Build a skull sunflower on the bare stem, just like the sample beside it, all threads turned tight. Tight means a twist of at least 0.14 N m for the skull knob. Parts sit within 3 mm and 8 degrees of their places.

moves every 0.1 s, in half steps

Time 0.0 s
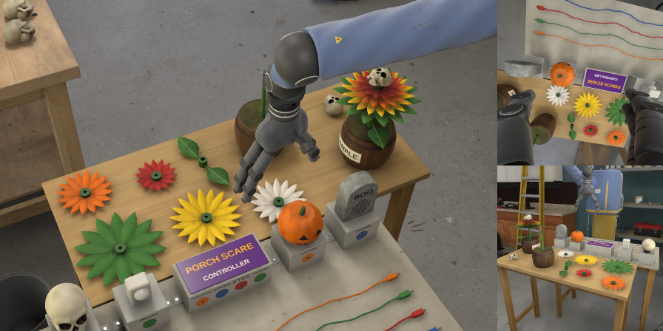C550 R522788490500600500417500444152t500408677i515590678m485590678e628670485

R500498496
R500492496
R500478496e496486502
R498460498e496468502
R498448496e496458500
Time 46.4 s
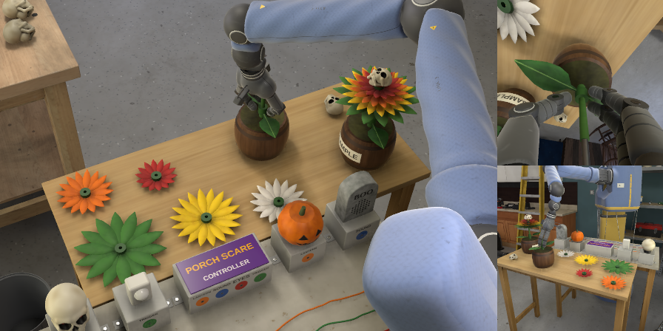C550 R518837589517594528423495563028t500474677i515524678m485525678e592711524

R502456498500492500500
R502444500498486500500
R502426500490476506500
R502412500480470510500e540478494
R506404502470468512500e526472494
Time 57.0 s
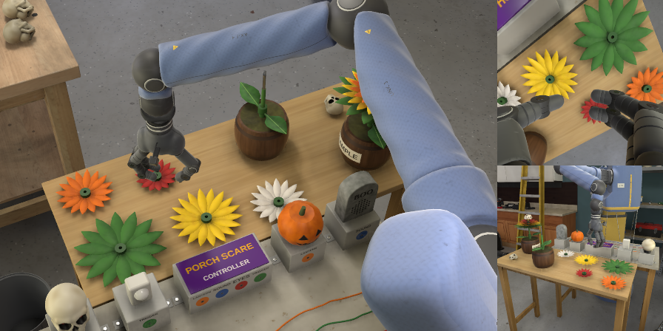C550 R455840526500600500402500519039t500464661i515526660m485525660e556711520

R437552431500496502500t500508495i500498500m500498500
R437550431500496502500t500507499
R439552429500496500500t500505500
R439554431500496500500t500505500e420536473
R441554435500496502500t500504499i500499499m500499499
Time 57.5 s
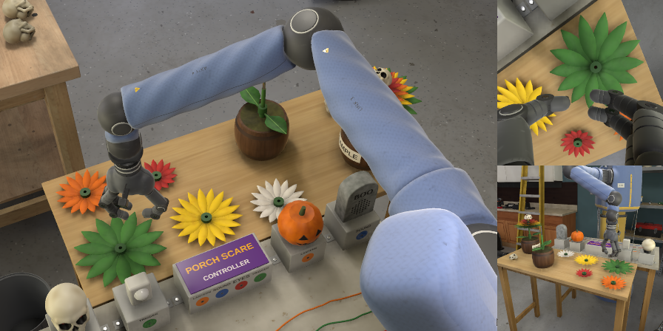C550 R438855509501600500401501516028t500473658i515524660m485524660e536718514

R449548441500496502500t500502500i500499500m500499500
R459542452t500501500i500498500m500498500
R468532466500498502500t500499500i500501500m500501500
R478526476t500500501i500500501m500501500
R488514484i500501500
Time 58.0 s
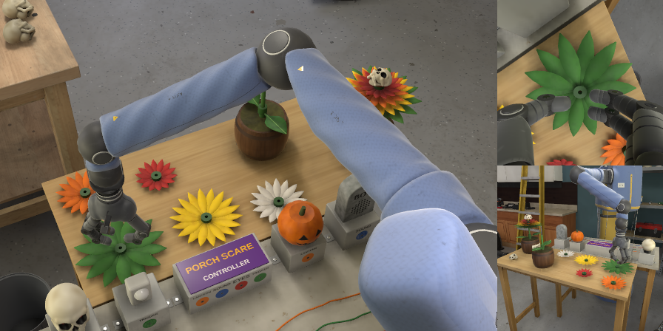C550 R428866499500600500401500514027t500474659i515524660m485524660e524726509

Rt500501500
hold
hold
R502496498
hold
R502496498
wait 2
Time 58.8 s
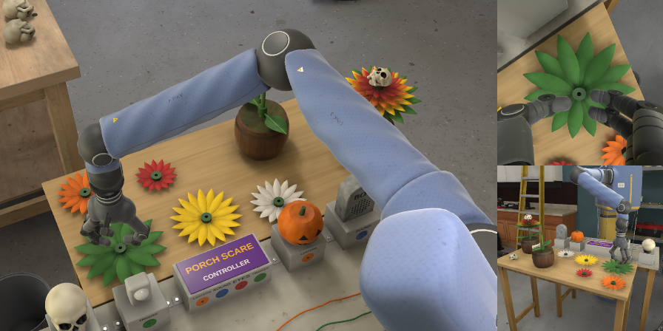C550 R428866499500600500401500514026t500475658i515524660m485524660e523727509

hold
R504514498e492510496
R508528496e490520496
R506534496e488524494
R502528498
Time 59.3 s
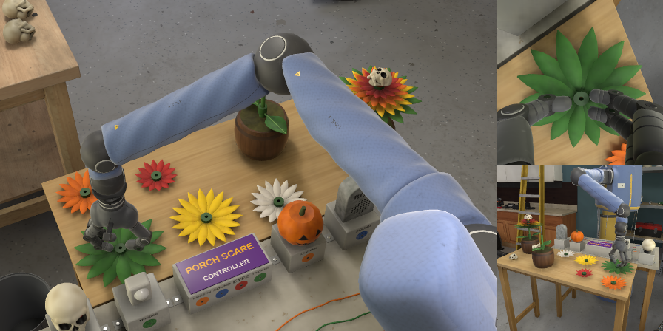C550 R429872499500600500401500514026t500475658i515524660m485524660e522729508

R500522498
R500516498
hold
R502500496
hold
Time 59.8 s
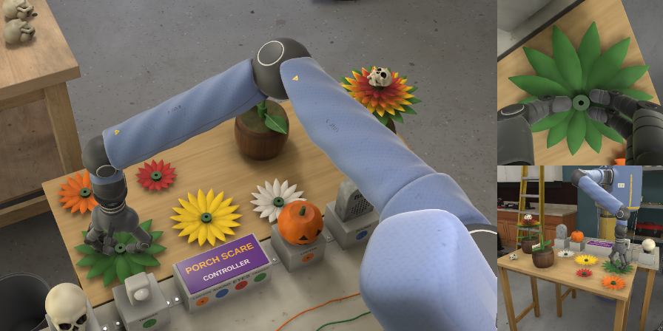C550 R429875499500600500401500514026t500475658i515524660m485524660e522732508

hold
hold
Rt500499501
R500498498m500500501
hold
R500498496
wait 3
Rt500505500i500495500m500495500
hold
Rm500495500
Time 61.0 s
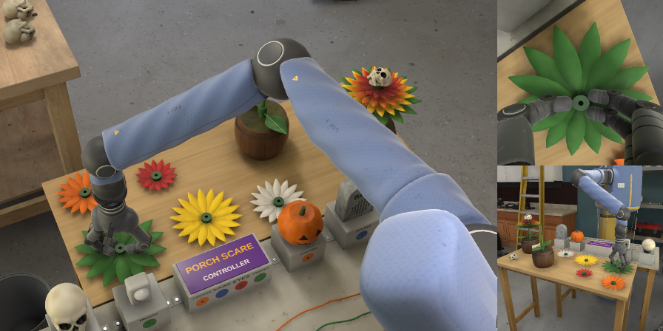C550 R429875499500600500401500514020t500478659i515521660m485520660e522732507

Rt500498500i500495500m500495500
Rm500501500
Rt500500499i500499500m500499499
Rt500504498m500499499
hold
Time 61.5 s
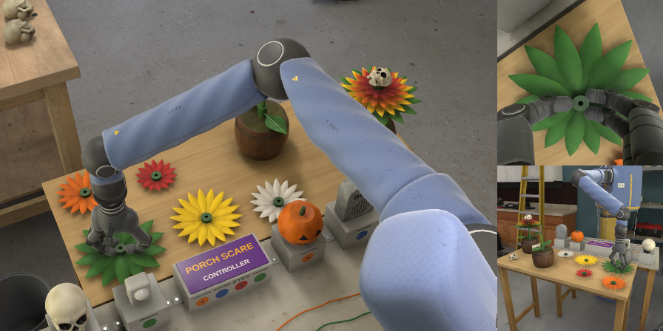C550 R429875499500600500401500514018t500478658i515518660m485518660e522732507

Rt500504499i500499500m500498500
Ri500498499m500497499
R500494498
R500486498t500503499
R504476502i500497499m500496499
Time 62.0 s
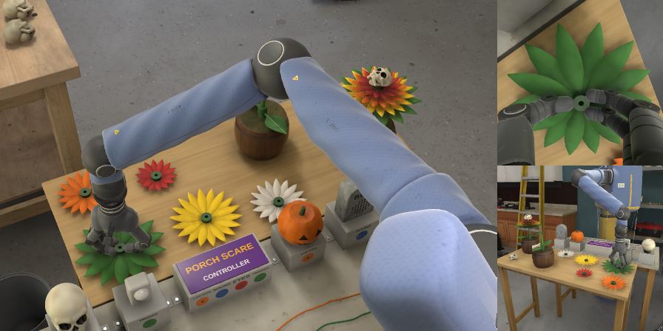C550 R429875499500600500401500514017t500479658i515518660m485518660e522731508

R512470508
R522464518
R530454528500502500500t500504499
R538440536e542466520
R550428547500504500500
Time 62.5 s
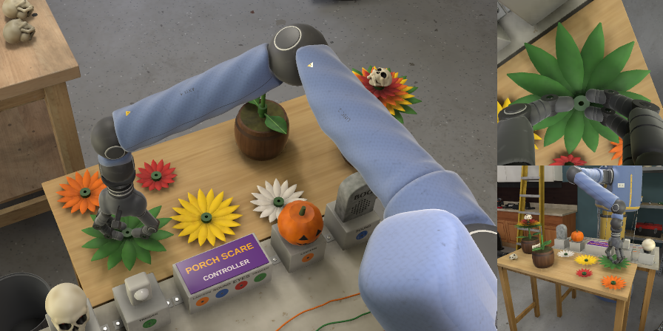C550 R435864505499600500401499514016t500479658i515518660m485518661e531725512

R553420553
R555422555500504498500i500497498
R555422555500504498500m500495497e560458519
R553422555500504498500i500496498
R555422555500504498500
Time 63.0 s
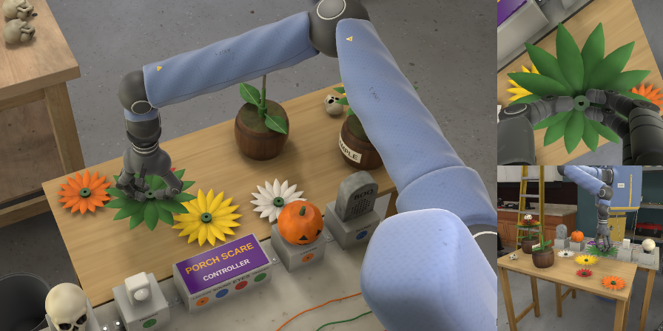C550 R450844520499600500402499518016t500479658i515518660m485518660e549713518

R555422555500504498500
R559424555500504498500e560470511
R557424555e554466507
R557426557500504498500e552470505
R557428559500504498500e552478505
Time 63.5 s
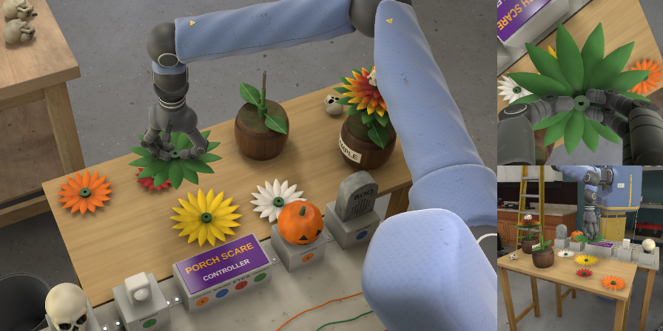C550 R465825536499600500402499521016t500479658i515518660m485518660e567704521

R559430559500504500500e556482505
R563432561500504498500e552482503
R565438563500504498500e546486500
R565442565502504498500e542490500
R569452567502504498500e540494500
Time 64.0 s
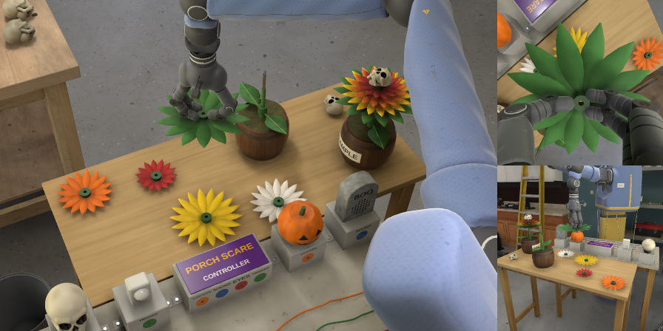C550 R482808553499600500403499525016t500479658i515518660m485518660e584699522

R571460571500504498500e538492498
R573472573500504500500
R573482573502504500500
R575492575502504498500
R575498575502504498500e520508500
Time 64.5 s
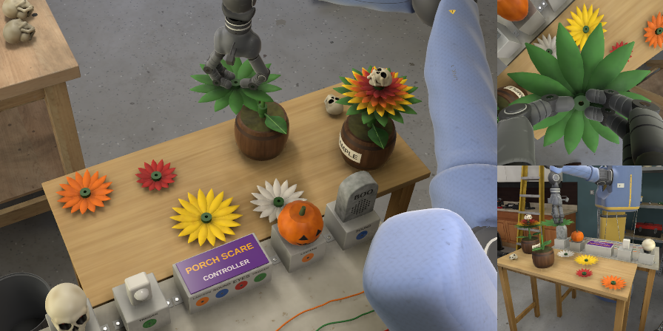C550 R502802574499600500404499528016t500479658i515518660m485518660e596699522

R571500569e516506500
R561500559502502498500
R550500545
R538502534502502500500
R526500522
